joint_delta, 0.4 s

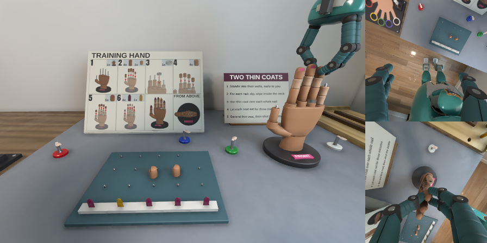R joints 105 96 -92 97 -75 87 14, 438 -450 229, -4 -3 -100, -99 -13 4, 4, tips 0 -10 144, 12 11 146, -12 11 145. L joints 126 63 -67 110 -56 103 -9, 353 112 406, 0 0 -100, 0 -100 0, 126, tips 0 75 145, 12 -74 147, -12 -74 147. Torso joints 461. Base. Head -20 24. Camera 194 -32 262, 86 -31 -41, -34 -94 0

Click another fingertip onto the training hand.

R497498500500499497501496t500503498i500497499m500497499 L498500499500499499499500 B500500500 E500500
